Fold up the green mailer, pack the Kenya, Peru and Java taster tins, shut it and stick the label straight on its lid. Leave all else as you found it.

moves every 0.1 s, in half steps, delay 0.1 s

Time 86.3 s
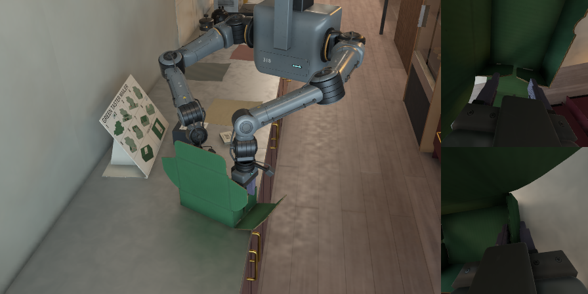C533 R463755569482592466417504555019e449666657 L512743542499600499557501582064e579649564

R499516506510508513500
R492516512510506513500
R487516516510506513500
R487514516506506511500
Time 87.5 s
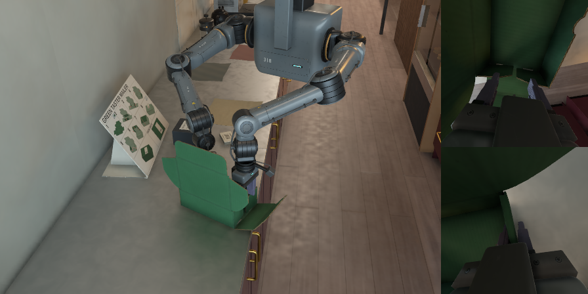C533 R462759570471592474420492559018e454666651 L512743542499600499558501582063e579650564

hold
R487530516502502503497
hold
hold
hold
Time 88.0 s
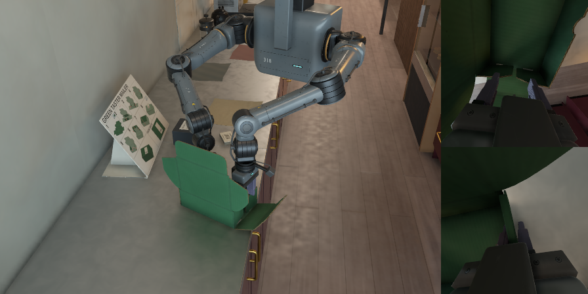C533 R462759570472592474420492559018e454667651 L512743542499600499558501582063e579650564

hold
R487528516
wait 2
R492518512500500500491 L514472504502494499497e512470496
R497510510498498497491 L521426501504486502500e528434490
R498506507497498500491 L525422493507470509500e555440482
R497506502497498502492 L531450488511456514462e569470478
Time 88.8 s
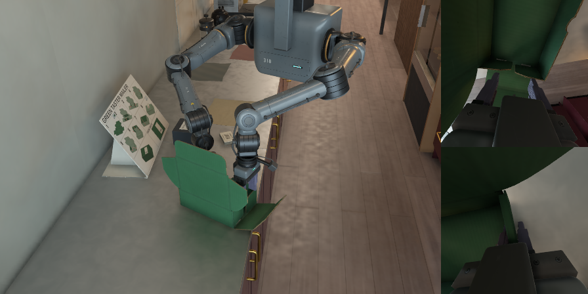C533 R462759571475593474419495559015e452667653 L515733542497600501551501586061e586640562

R497506502499500506493 L534472485512450516500
R495506504501500507493 L530480483512450516500
R494506502502500509493 L532486482512450516500
R494508502 L533486481511450517500
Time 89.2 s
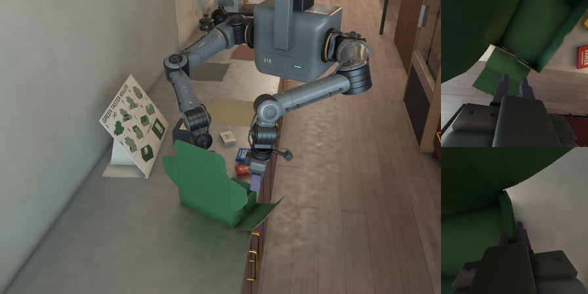C533 R462759571477593472419497558014e451667654 L522726538484598506515496599026e604641557

L534490478512450518500
L533492474512450518500
L535496467511450517500
L537498460511452517500
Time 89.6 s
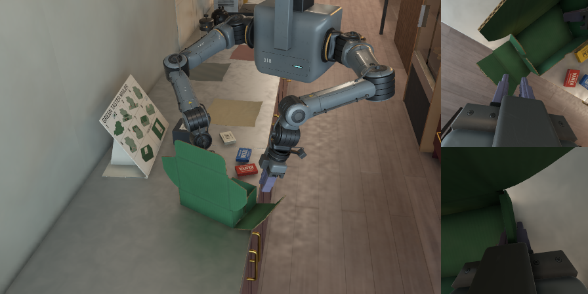C533 R462759571477593472419498558014e451667654 L529724533470595506482488598026e617644556

L542506453512452516500e565518507
L545512444511450517500
L547520440512450518500
L546534443515454519500
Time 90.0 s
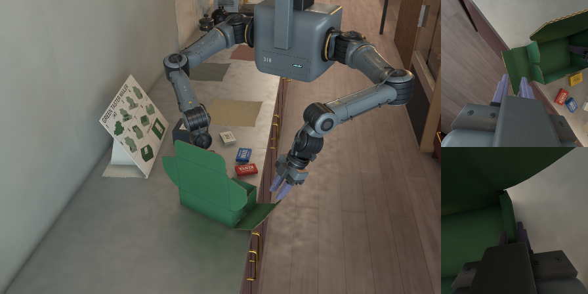C533 R462759571477593471418498558013e451667654 L539725521455589499446474580026e636651558

L533566458514470517500
L518598475512488518500
L507604489510498515500
L502590499507502512500e486542501
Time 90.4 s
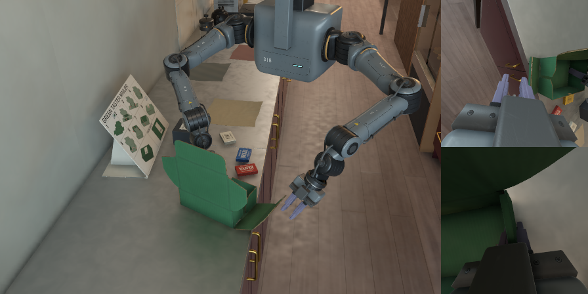C533 R462759571477593472418498558013e451667654 L545738513445584498436459565026e639659560

L494562505503504507500
L492536506
L494516505
hold
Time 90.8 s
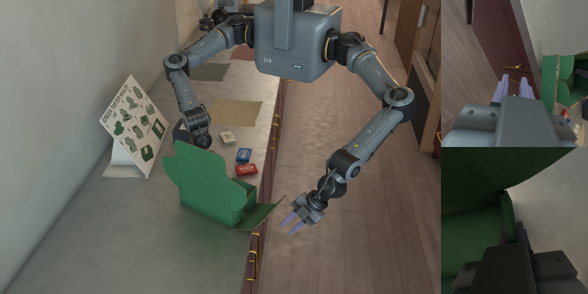C533 R462759571477593472418498558013e451667654 L544753513440580502440453565026e636666560

hold
L500500500
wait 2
L499500498
L497500500
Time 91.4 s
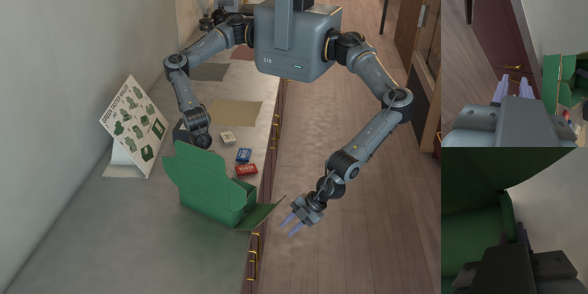C533 R462759571477593472419498558013e451667654 L544753513440580502439454565026e636666560

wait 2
L500500500
hold
L491498505500500500508
L472492512500502500500
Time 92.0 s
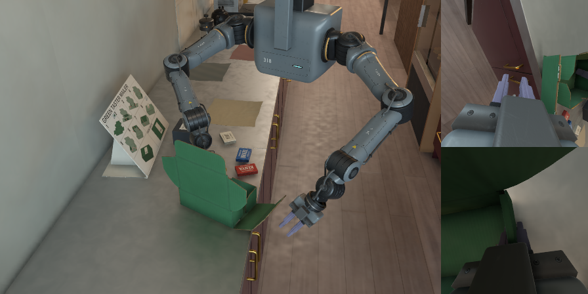C533 R462759571477593472419498558013e451667654 L543753513440580502439454565026e635666560

L461484518500504500528
L464472519501502502500
L468464518502502503515
L460458524502502503500
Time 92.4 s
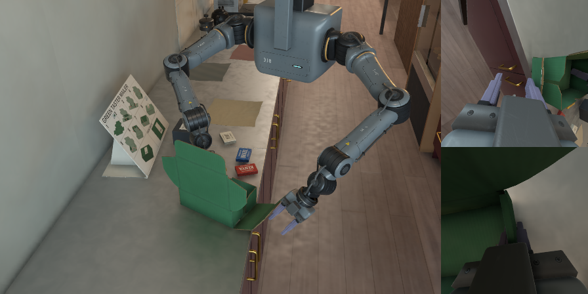C533 R462759571477593472419498558013e451667654 L536748517440580503441453565059e632665559

L449462536502502503500
L440474543e479492496
L437486546e471496495
L437496546e468506498
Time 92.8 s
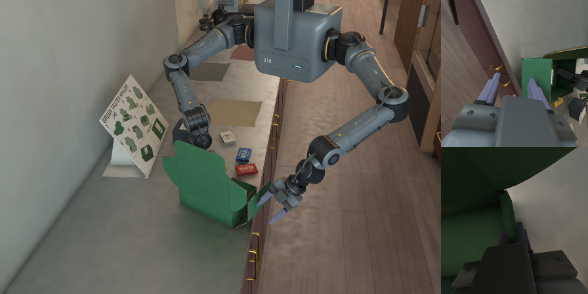C533 R462759571477593472419498558013e451667654 L526741523438579505442451565060e630664558

L441504545498498497500e461506496
L446512541494496492500
L453518537492494486500
L461524534489492483500
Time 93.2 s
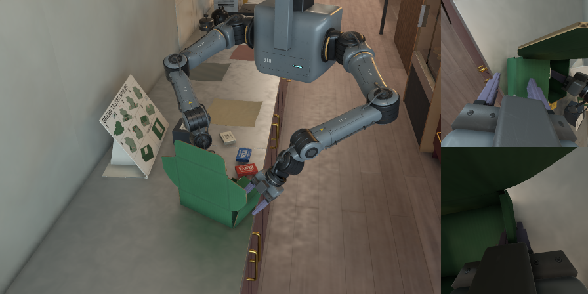C533 R462759571477593472419498558013e451667654 L512741533440580502441453565060e621665558

L471526531488492482494
L482524532490494485500
L493526526494496489486
L503530513
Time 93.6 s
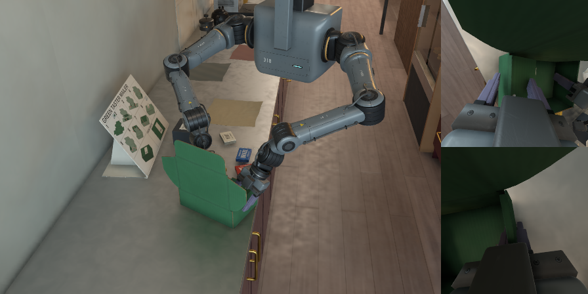C533 R462759571477593472419498558013e451667654 L505745540449586493432465565060e611665558

L506532501496500495484
L501536502495498494500e481504502
L501536502493494488500e470502504
L502534499487490480500
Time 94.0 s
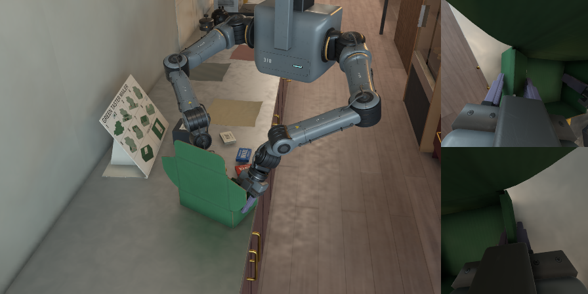C533 R462759571477593472418498558013e451667654 L506752541455588488429473564044e606667558

L500528497483488475490
L500520497482488474472
L500514500485490478500
L500512500490492485500
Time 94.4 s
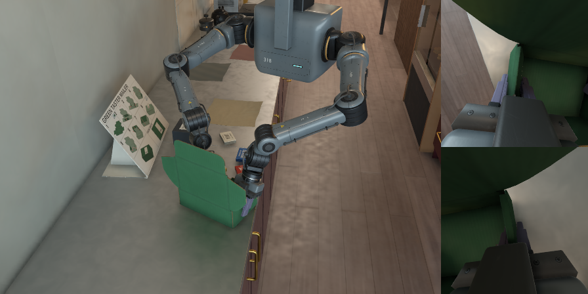C533 R462759571477593472419498558013e451667654 L507756539474592472420495560020e594666561

L507512497492494486500
L515512493490494487500
L518512491490494487497
L517512489493494491500
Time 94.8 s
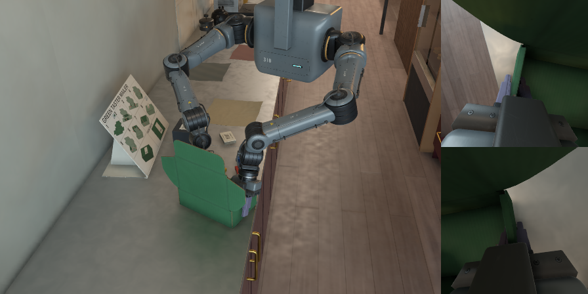C533 R462759571477593472419498558013e451667654 L509756538483592466418506556017e590666562

L515510490
hold
L514514492498498494500
L512524493
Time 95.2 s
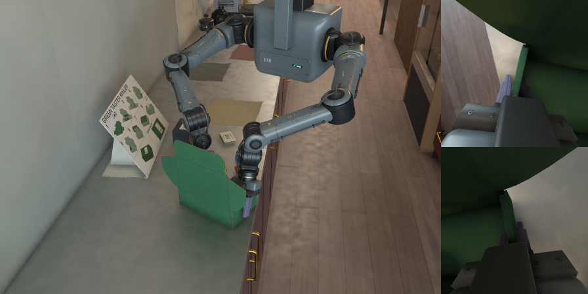C533 R462759571477593472419498558013e451667654 L510757537485592464417508555017e589666562

L513532494
L515536493e491510505
L516536495
L516534495
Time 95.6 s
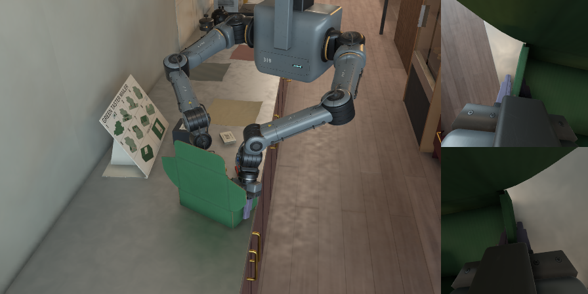C533 R462759571477593472419498558013e451667654 L510758537485592465417508555017e589667562

hold
hold
hold
R498504507502504509517 L509518498500500500513
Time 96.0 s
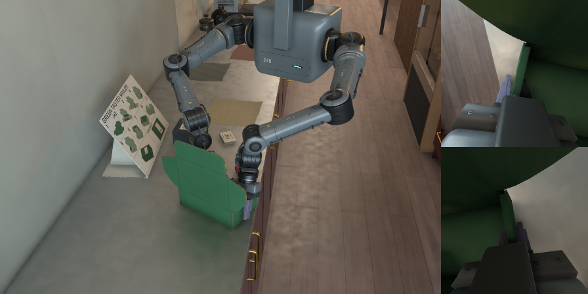C533 R462759571477593472419498558013e451667654 L510759537486592465417508555017e588667563

R499500506501504507500 L504508502501502504500
R499498506 L502504503501502504500
R500496503 L502502503500502503500
R500492500500500503500 L501500502
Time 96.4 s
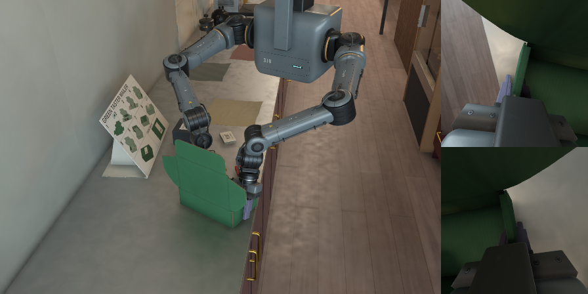C533 R462759571476593472419497559026e451667654 L510759537483593467417505556027e590667562

R504476502495498497500 L501500502
R511442514496498495500e477466519 L498492501502502506500
R516412526499498498500e472452522 L497474505505504509500
R506400533497492500500e463448537 L510436515503502507500
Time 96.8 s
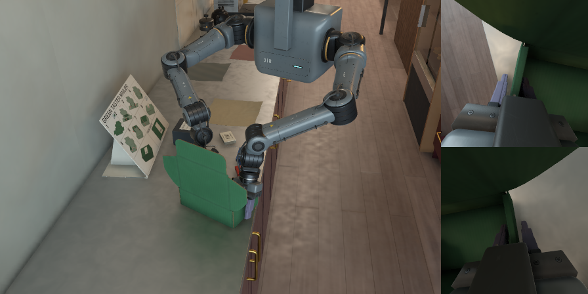C533 R464749573478593469419500558030e447661658 L509757538481593468418502557030e593665561

R485408542496484501531e455452556 L521404532502502503500
R444434545493468503500e440466594 L521404555502508499500
R408462545488454504500e436482628 L517424576502518496540
R391474546487448506500e443488640 L513458602505530493540
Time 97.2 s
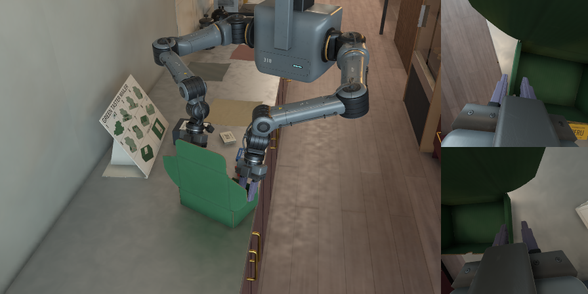C533 R460733581481591463411501546030e438654670 L513740545478593470420500560030e599658558

R398478543487450506500 L508488622507540492540e488478502
R440484525490470503500 L507502630505544491540e476472502
R482492507496490501500 L506500629507544489540e465478507
R500500497 L507500627507544489529e455470511
